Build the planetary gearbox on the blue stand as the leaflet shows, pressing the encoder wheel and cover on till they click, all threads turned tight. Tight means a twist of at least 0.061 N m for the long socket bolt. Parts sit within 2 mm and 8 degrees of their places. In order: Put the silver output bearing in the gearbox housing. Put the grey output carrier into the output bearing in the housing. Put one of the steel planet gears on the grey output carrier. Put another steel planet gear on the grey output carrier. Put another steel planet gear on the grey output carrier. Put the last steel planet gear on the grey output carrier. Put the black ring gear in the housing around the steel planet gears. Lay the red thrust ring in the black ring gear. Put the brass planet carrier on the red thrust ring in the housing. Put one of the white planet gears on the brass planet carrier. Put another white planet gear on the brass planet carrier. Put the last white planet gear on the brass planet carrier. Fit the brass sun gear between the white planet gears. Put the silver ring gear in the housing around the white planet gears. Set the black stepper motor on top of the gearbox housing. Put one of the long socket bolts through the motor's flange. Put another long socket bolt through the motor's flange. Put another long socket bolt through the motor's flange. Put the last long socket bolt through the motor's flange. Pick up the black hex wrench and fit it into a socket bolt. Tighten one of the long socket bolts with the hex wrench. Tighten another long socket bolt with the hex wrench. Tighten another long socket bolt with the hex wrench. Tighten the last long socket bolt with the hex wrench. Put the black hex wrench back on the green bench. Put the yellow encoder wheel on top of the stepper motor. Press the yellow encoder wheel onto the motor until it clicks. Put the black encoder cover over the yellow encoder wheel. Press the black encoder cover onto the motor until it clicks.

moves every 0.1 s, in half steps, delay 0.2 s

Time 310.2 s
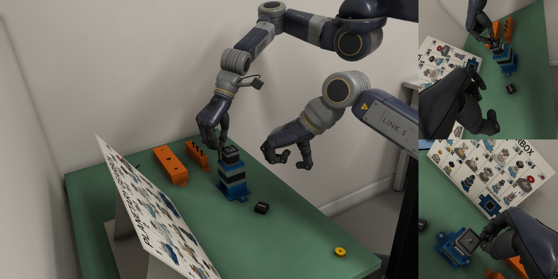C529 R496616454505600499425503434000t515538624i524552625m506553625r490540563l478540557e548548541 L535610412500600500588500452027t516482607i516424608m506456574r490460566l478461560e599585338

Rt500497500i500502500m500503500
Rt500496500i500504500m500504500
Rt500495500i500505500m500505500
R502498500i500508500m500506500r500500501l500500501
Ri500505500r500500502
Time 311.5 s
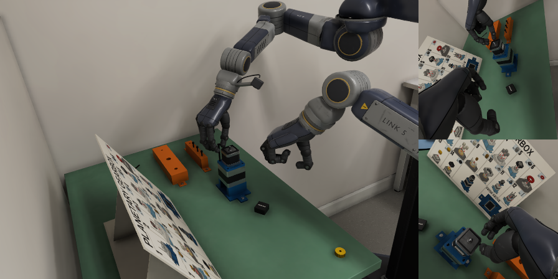C529 R496616454505600499425503434014t515532624i524561625m506561625r490540566l478539560e548548541 L535610412500600500588500452027t516482607i516424608m506456574r490460566l478461560e599585338

R504476497
R504484497
R504494499
hold
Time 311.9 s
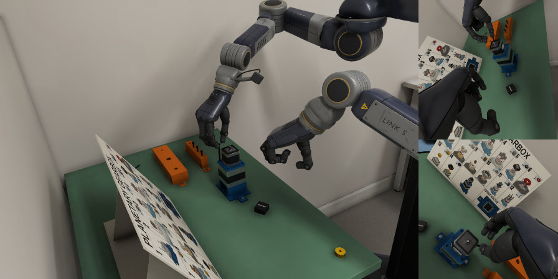C529 R496612454505600499425503434014t515532624i524561625m506561625r490540566l479539560e548546541 L535610413500600500588500452027t516482607i516424608m506456574r490460566l478461560e599585338

hold
R505494503494500503500t500498500i500502500m500502500
R506490509489500506500e523508522
R511494516482500514500t500499500e540520535
R514502522475500519500e559540550
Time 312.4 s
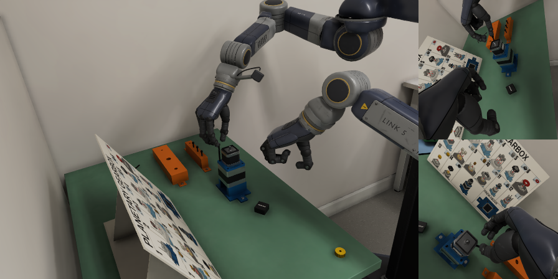C529 R496611454504600497425501434015t515531624i524562625m506562625r490540566l479539560e549546542 L535610412500600500588500452027t516482607i516424608m506456574r490460566l478461560e599585338

R515504524473502520500e565548548
R514502520477502517500
R510502510488500511500
hold
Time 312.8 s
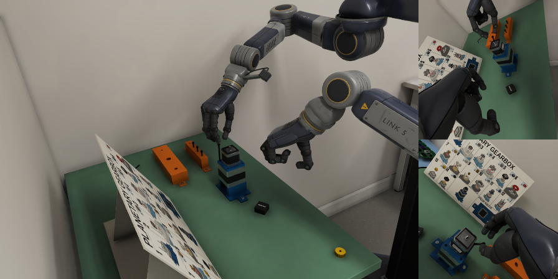C529 R498611458492598481426482436018t515530624i524563625m506563625r490540566l479539560e561553551 L535610413500600500588500452027t516482607i516424608m506456574r490460566l478461560e599585338

hold
R502498498500500500500
R502498500498500500500
R496504503493498495500
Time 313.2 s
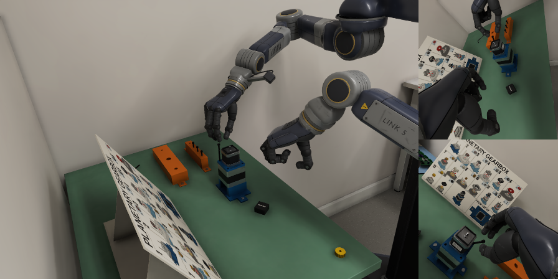C529 R499611459488596476427475437018t515530624i524563625m506563625r490540566l479539560e565557554 L535610412500600500588500452027t516482607i516424608m506456574r490460566l478461560e599585338

R491510504488498490500
R490514502487498488500
R494514499490498492500
R497512496495500495500
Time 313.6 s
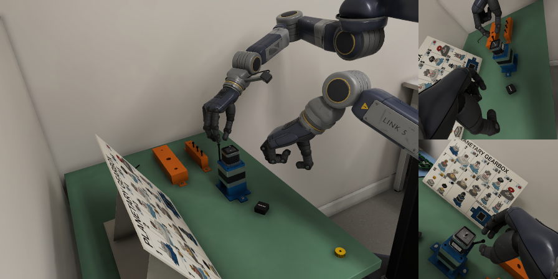C529 R498612459492595471426474438018t515530624i524563625m506563625r490540566l479539560e566559554 L535610413500600500588500452027t516482607i516424608m506456574r490460566l478461560e599585338

R501510496
R504506497
hold
hold
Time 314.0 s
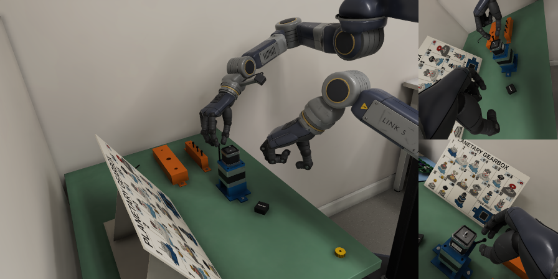C529 R497615459496594466425475438018t515530624i524563625m506563625r490540566l479539560e565564554 L535610413500600500588500452027t516482607i516424608m506456574r490460566l478461560e599585338

Rt500504500i500496500m500497500
Rt500505500m500496500
Rt500505500i500495500m500496500
Rt500504500i500495500m500496500
Rt500504500i500495500m500496500
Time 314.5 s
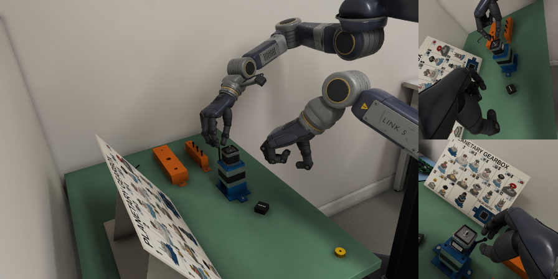C529 R497616459496594466425475439012t515533624i524560625m506561625r490540566l479539560e565564554 L535610413500600500588500452027t516482607i516424608m506456574r490460566l478461560e599585338

Rt500504500i500495500m500496500
Rt500504500i500495500m500495500
Rt500504500m500495500
Rt500501500i499499500m500500499
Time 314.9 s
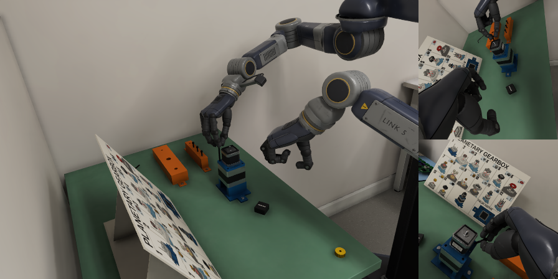C529 R497616459496594466425475439002t515538624i524555626m506556625r490540566l479539560e565564554 L535610413500600500588500452027t516482607i516424608m506456574r490460566l478461560e599585338

Rt500502499i499499499m500501499r500500499l500500499
Rr500500498l500501498
Rt500503499i500498499m500498500
hold
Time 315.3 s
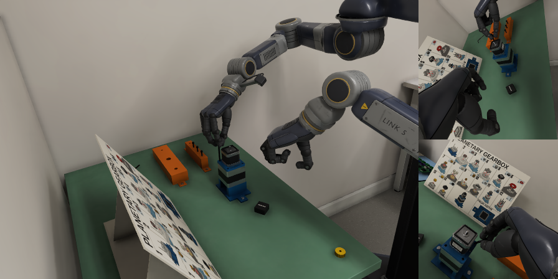C529 R497616459496594466425475439000t515539625i524553626m506555625r490540566l479539560e565564554 L535610413500600500588500452027t516482607i516424608m506456574r490460566l478461560e599585338

hold
hold
R503496493508500500500e480468492
R502492489518500500500
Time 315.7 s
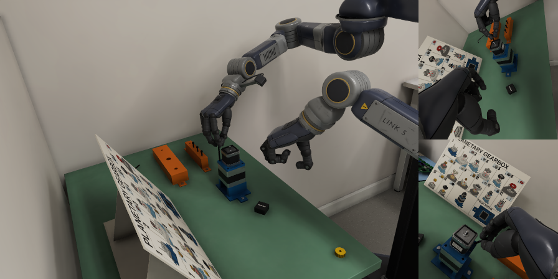C529 R497616459496594466425475439000t515539624i524552625m506554625r490540564l478540558e565564554 L535610413500600500588500452027t516482607i516424608m506456574r490460566l478461560e599585338

R503492483526500499500
R504492481528500499500
R504494481528500499500
R503494483528500499500
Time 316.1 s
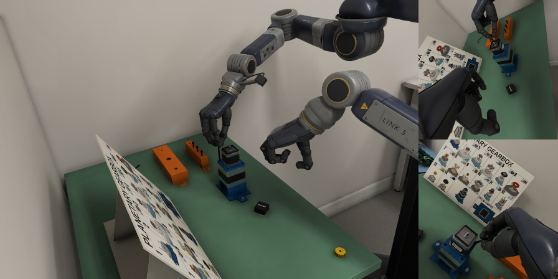C529 R497615457497597478425483436000t515539624i524552625m506554625r490540564l478540558e559554550 L535610413500600500588500452027t516482607i516424608m506456574r490460566l478461560e599585338

R501494485522500498500
R502496489516500499500
hold
R502500498
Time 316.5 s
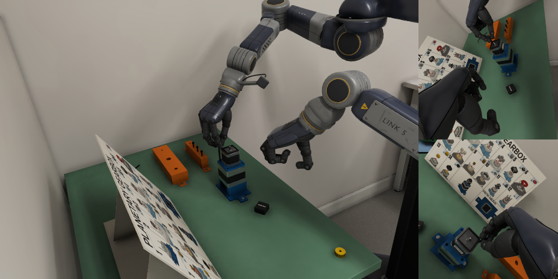C529 R497614455498600497425497434000t515539624i524552625m506554625r490540564l478540558e550545543 L535610412500600500588500452027t516482607i516424608m506456574r490460566l478461560e599585338

hold
R504500499
hold
R504500499
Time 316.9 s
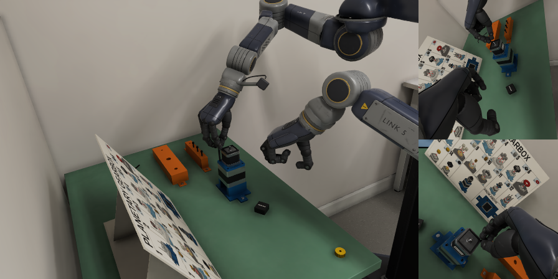C529 R497614454498600500425499434000t515539624i524552625m506554625r490540564l478540558e549543541 L535610413500600500588500452027t516482607i516424608m506456574r490460566l478461560e599585338

R502502500e497494496
R502502500e495498493
R502502500e495502495
R502502500
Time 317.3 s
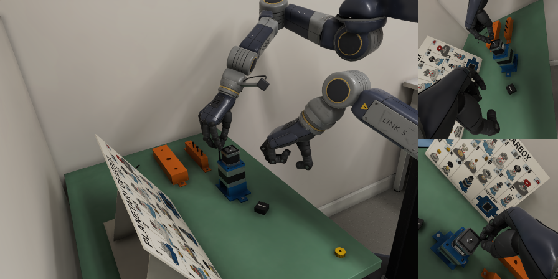C529 R497615454498600500425499434000t515539624i524552625m506554625r490540564l478540558e549543541 L535610412500600500588500452027t516482607i516424608m506456574r490460566l478461560e599585338

R502502500
hold
hold
Rr500500499
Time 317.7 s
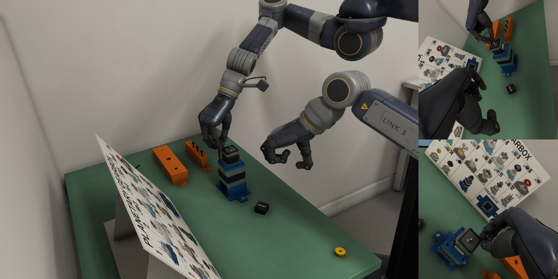C529 R496615454498600500425499434000t515539624i524552625m506554625r490540564l478540558e548543541 L535610412500600500588500452027t516482607i516424608m506456574r490460566l478461560e599585338

Rt500501500i500499500m500499500r500500499
R504498499t500499500i500501500m500501500r500500501
Rt500498500i500503500m500502500r500500501
Rt500496500i500504500m500504500
Rt500495500i500505500m500505500
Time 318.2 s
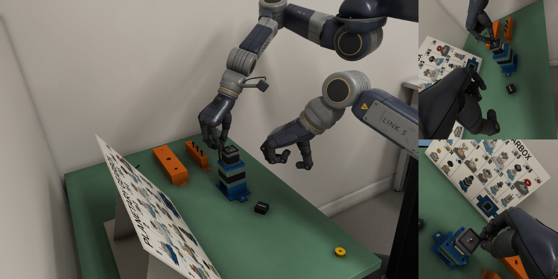C529 R497615454498600500425499434000t515539625i524552625m506554626r490540564l478540558e548543541 L535610412500600500588500452027t516482607i516424608m506456574r490460566l478461560e599585338

Rt500495500i500507500m500505500r500500501l500500501
hold
Rr500500501
Rr500500501
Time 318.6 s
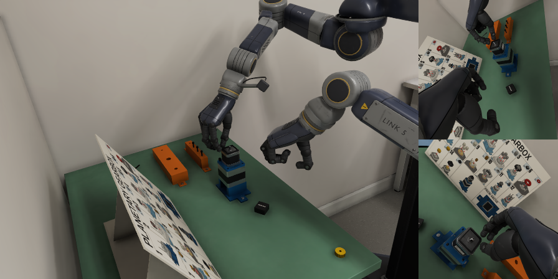C529 R497615454498600500425499434010t515534625i524558625m506560625r490540565l478540558e548543541 L535610412500600500588500452027t516482607i516424608m506456574r490460566l478461560e599585338

Rl501499501
R502496500
R502492500i499500500
R502488500
R504486499
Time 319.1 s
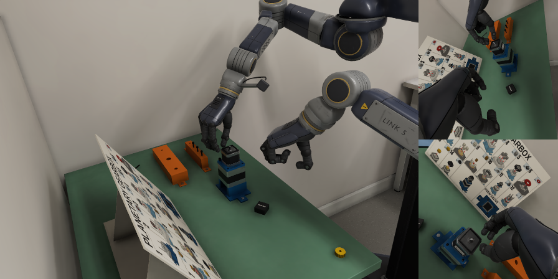C529 R497615454498600500425499434014t515532625i524561625m506561626r490540566l479539560e548543541 L535610412500600500588500452027t516482607i516424608m506456574r490460566l478461560e599585338

R504480499
R504476499e502500502
R502484500e500508502
hold
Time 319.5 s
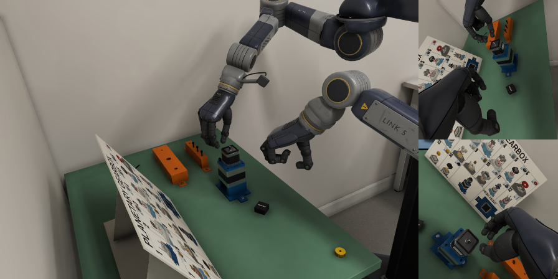C529 R497612454498600500425499434014t515532625i523562625m506561626r490540566l479539560e549542541 L535610412500600500588500452027t516482607i516424608m506456574r490460566l478461560e599585338

hold
hold
R498504511500502500500t500498500i500502500m500502500 L497498486500508500500
R491508524500504500500 L491498473500518500500
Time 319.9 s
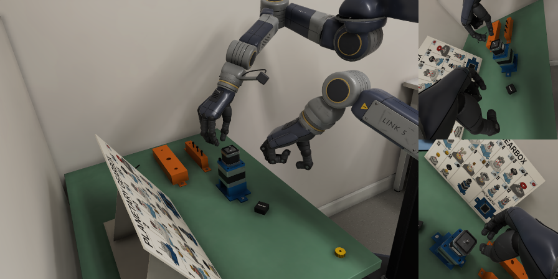C529 R497611454498600500425499434014t515532625i523562625m506561626r490540566l479539560e550543541 L535610413500600500588500452027t516482607i516424608m506456574r490460566l478461560e599585338

R478516545500508500500 L484500462500526500500
R470524563500510500500e523520524 L481500457500530500500
R466528576500512500500e525518522 L479498455500532500500
R463530581500512500500e525522522 L479498453500532502500
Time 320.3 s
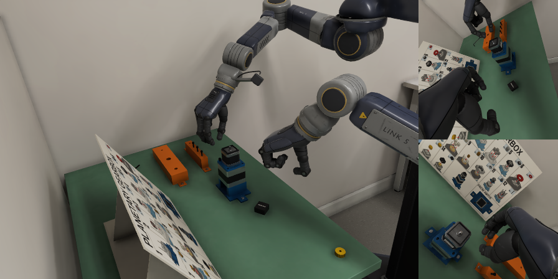C529 R493613461499600500422499437017t515531625i523563625m506563626r490540566l479539560e552545544 L532610406501600500579499439027t516482607i516424608m506456574r490460566l478461560e601585337

R461532583500512500500e525528522 L481500453500532502500
R461532583500514500500e520530517 L481500455500532500500
R461532583500514500500e514530511 L484500462500528500500
R461530583500512500500e514532511 L490498471500520500500
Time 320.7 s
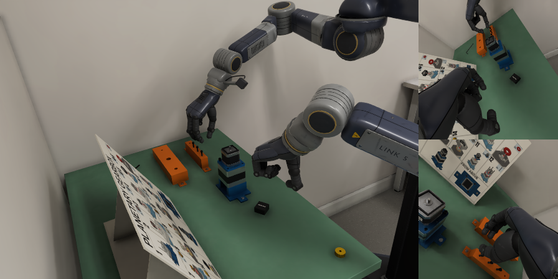C529 R484621479499600500417499445018t515530625i523563625m506563626r490540566l479539560e558550549 L527610396500600500563500422027t516482607i516424608m506456574r490460566l478461560e603585335

R464528576500512500500e509530506 L497498484500510500500
R470524567500512500500e503524504
R479518547500508500500
R487508529
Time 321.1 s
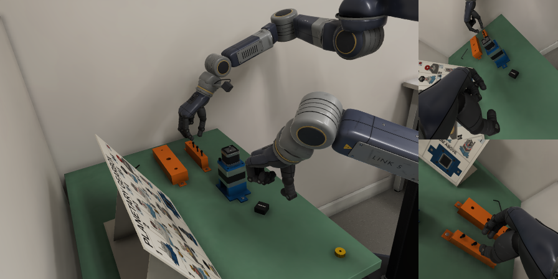C529 R476628496500600500412500453018t515530625i523563625m506563626r490540566l479539560e561556552 L525610392500600500552500415027t516482607i516424608m506456574r490460566l478461560e602583336

R496504513500502500500
R501498504
hold
R502498500502500502500
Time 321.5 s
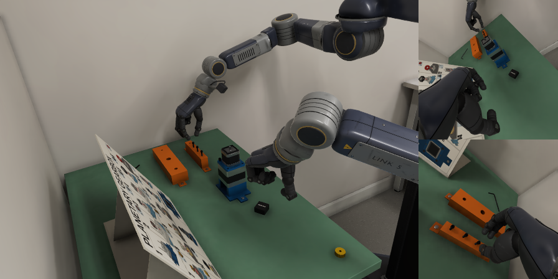C529 R473630502500600499411500455018t515530625i523563625m506563626r490540566l479539560e562560552 L525610392500600500552500415027t516482607i516424608m506456574r490460566l478461560e602583336

hold
hold
R506506497
R508516498
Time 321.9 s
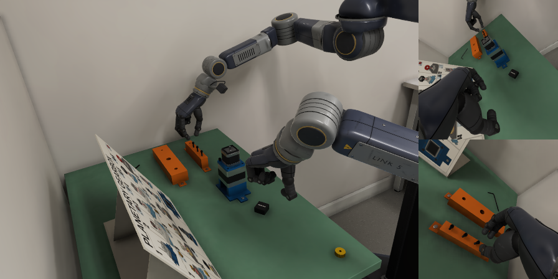C529 R473630502500600500410500455018t515530625i523563625m506563626r490540566l479539560e562560552 L525610392500600500552500415027t516482607i516424608m506456574r490460566l478461560e602583336

R508520498
R504520499
R502520500
R502516500
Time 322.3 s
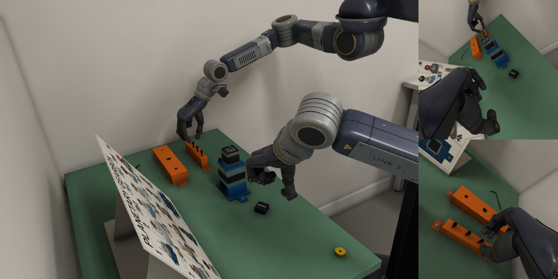C529 R474633502500600500410500455018t515530625i523563625m506563626r490540566l479539560e562561552 L525610392500600500553500415027t516482607i516424608m506456574r490460566l478461560e602583336

R502508500
hold
hold
hold
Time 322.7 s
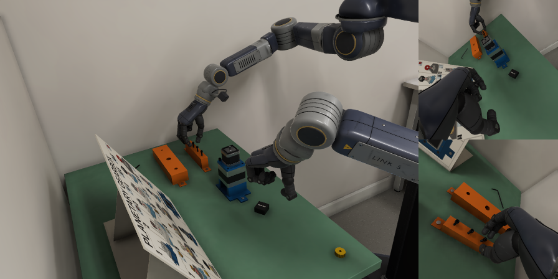C529 R473637502500600500410500455018t515530625i523563625m506563626r490540566l479539560e562564552 L525610392500600500553500415027t516482607i516424608m506456574r490460566l478461560e602583336

Rt500506500i500496500m500494500
hold
Rt500506500i500496500m500494500
Rt500505500i500495500m500494500
Rt500505500m500494500
Rt500505500i500495500m500495500
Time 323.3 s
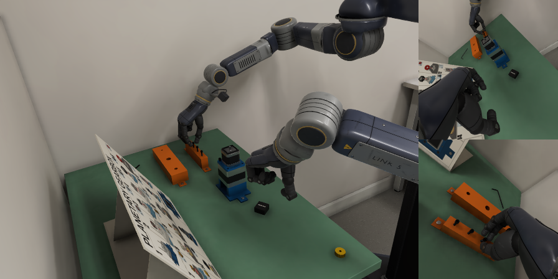C529 R473637502500600500410500455007t515536625i523560625m506557626r490540566l479539560e562564552 L525610392500600500553500415027t516482607i516424608m506456574r490460566l478461560e602583336

Rt500502499i500498500m500499499
Rt501503499i500499499m500499499r500500499l500500499
Rm500500499r500500498
Rl500501498
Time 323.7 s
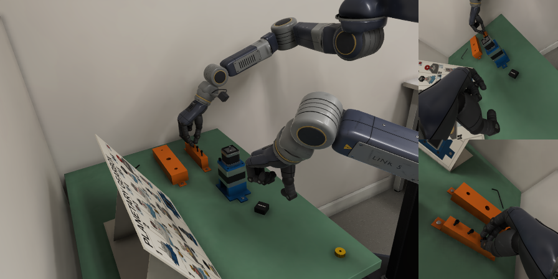C529 R473637502500600500410500455000t514539625i524556626m506552626r490540566l479539560e562564552 L525610392500600500553500415027t516482607i516424608m506456574r490460566l478461560e602583336

Rr500501498
R504490499
R504476499e498480500
R502462500
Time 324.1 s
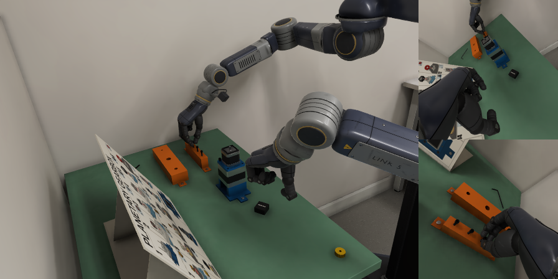C529 R473637502500600500410500455000t515540625i524557625m506552625r490540564l479540558e562564552 L525610392500600500553500415027t516482607i516424608m506456574r490460566l478461560e602583336

R502454498
R504454497
R504460499
R502472502
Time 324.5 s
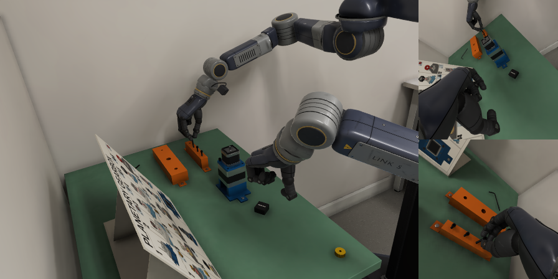C529 R473630502500600500410500455000t515540625i524557625m506552625r490541563l479540558e562559552 L525610392500600500553500415027t516482607i516424608m506456574r490460566l478461560e602583336

hold
hold
hold
R508486488
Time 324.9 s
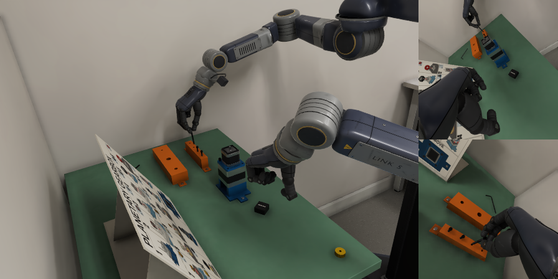C529 R474624502500600500410500455000t515540625i524557625m506552625r490541563l479540558e563557553 L525610392500600500553500415027t516482607i516424608m506456574r490460566l478461560e602583336

R513470475498502500500
R521456453500504502500e493458493
R528448433e487444488
R534452414501502504500e480442480
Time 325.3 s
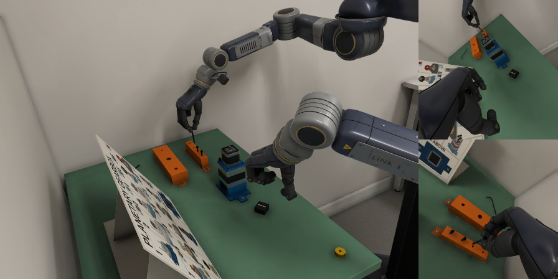C529 R475621500500600500410500456000t515540625i524557625m506552625r490541563l479540558e563555553 L525610392500600500553500415027t516482607i516424608m506456574r490460566l478461560e602583336

R538460405499504504500e475450474
R541472400498504502500e466466470
R541480398500504502500e455500470 L502498500
R543486398501504504500e448512465
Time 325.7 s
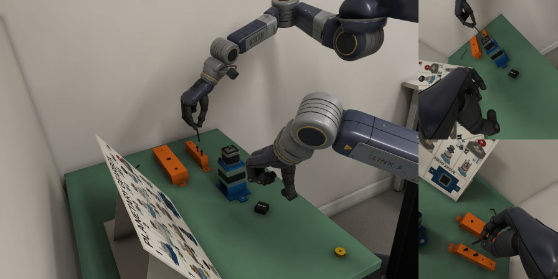C529 R481612483497600500409497458000t515540625i524557625m506552625r490541563l479540558e560543549 L525610392500600500553500415027t516482607i516424608m506456574r490460566l478461560e602584336

R543490398499506504500e442506452
R547492399e439518447
R551496406500504502500e441528448
R551502429500504502500e452524450
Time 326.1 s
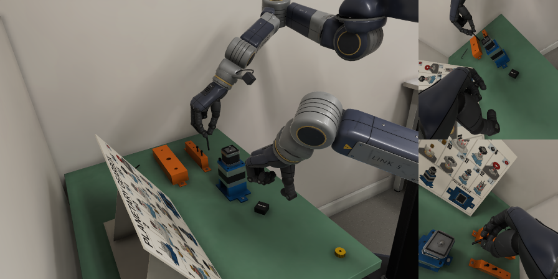C529 R490609461495600501408495461000t515540625i524557625m506552625r490541563l479540558e549542541 L525610392500600500552500415027t516482607i516424608m506456574r490460566l478461560e601583336

R548506452e469510465
R534514477
R517516493
R508510498500500500500
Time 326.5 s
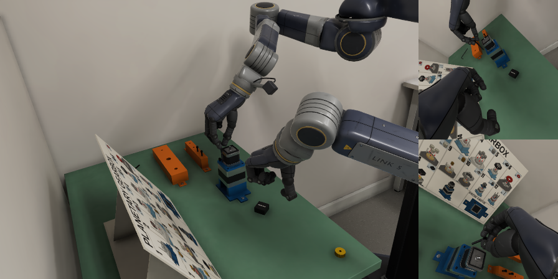C529 R500609445493600501407494463000t515540625i524557625m506552625r490541563l479540558e540546532 L525610391500600500553500415027t516482607i516424608m506456574r490460566l478461560e601583336

hold
hold
R502500500
R502500500500502502500
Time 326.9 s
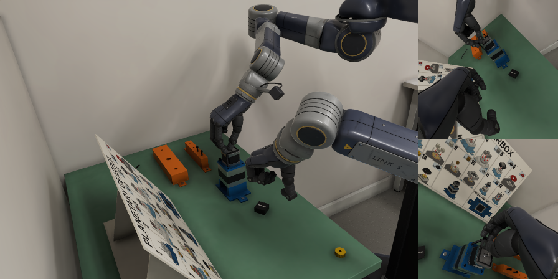C529 R502611444493600501407494464000t515540625i524557625m506552625r490541563l479540558e539548531 L525610392500600500552500415027t516482607i516424608m506456574r490460566l478461560e601584336

R502502500501510504500
R504504499503520504500
R504504499505522505500
R504504499505520505500
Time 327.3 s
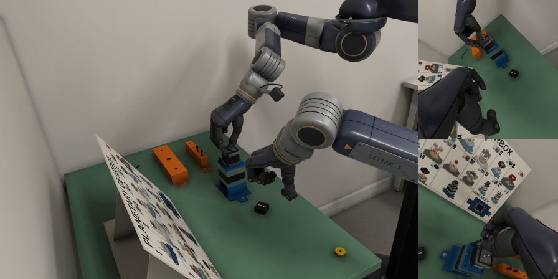C529 R502612444492600501406493467000t515540625i524557625m506552625r490541563l479540558e538548530 L525610392500600500553500415027t516482607i516424608m506456574r490460566l478461560e601584336

R504504499503514504500
hold
R502500500
R502500500
